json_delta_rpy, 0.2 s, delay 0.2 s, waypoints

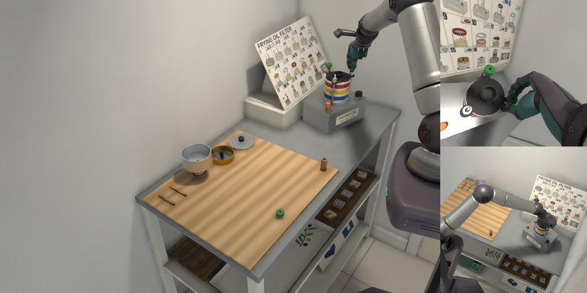R 355 -613 1110, 0 1 -100, 32 -95 -1, 18, tips 16 31 124, 24 63 125, 6 65 125, -10 40 62, -21 39 56. Base. Camera 198 854 1769, 39 -71 -59, -90 -42 -8

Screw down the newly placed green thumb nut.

{"arm": {"position": {"x": -0.6, "y": -0.6, "z": 1.6}, "rotation": {"roll": -0.6, "pitch": 0.6, "yaw": -53.8}, "grip": 0.03, "thumb": {"thumb_x": 1.0, "thumb_y": 14.0, "thumb_z": -4.0}, "index": {"index_x": -0.9, "index_y": -6.1, "index_z": -1.5}, "middle": {"middle_x": -0.2, "middle_y": -9.0, "middle_z": -3.1}, "ring": {"ring_x": 0.1, "ring_y": 0.8, "ring_z": -4.0}, "little": {"little_x": -0.3, "little_y": 1.0, "little_z": -3.0}}, "base": {"forward": 0.2, "left": 0.4, "turn_left": 0.0}}
